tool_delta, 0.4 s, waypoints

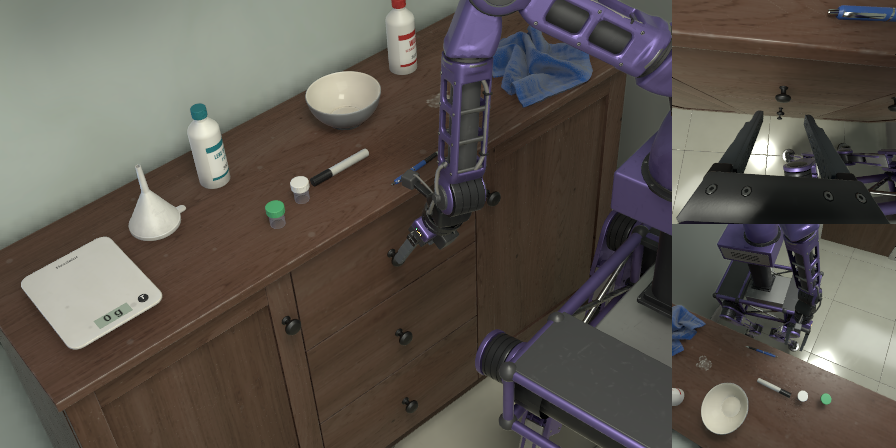R 14 1228 1293, -31 86 42, 80 -1 60, 60. Camera 1372, -7 66 74, 99 11 0

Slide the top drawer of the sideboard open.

R476500548501498499500
